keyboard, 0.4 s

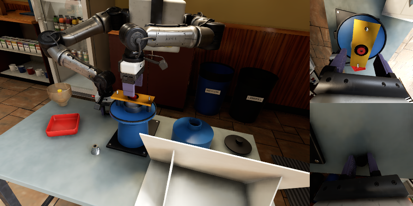R -201 534 729, 0 100 0, -100 0 -5, 32. L -58 303 567, 0 100 0, -25 0 -97, 72. Camera 552, 3 54 84, 100 -6 0

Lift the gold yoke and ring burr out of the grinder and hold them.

L> f33 w1 e1
